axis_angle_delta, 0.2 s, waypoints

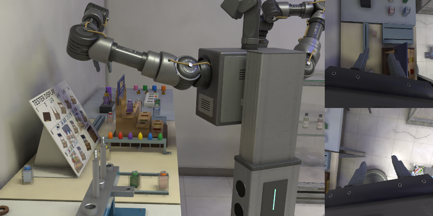R 459 -286 333, 42 0 -91, 0 -100 0, 62. L 494 470 301, 43 -29 -85, -55 -84 0, 48. Base. Camera -1148 814 529, 91 -35 -24, -35 -93 2

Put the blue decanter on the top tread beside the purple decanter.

right position: -0.1 -0.1 0.0; rotation: 0.39 -0.58 0.72 0.7
left position: -0.1 -0.1 0.1; rotation: 0.94 -0.24 0.22 0.1
base: -5.0 -0.3 7.0
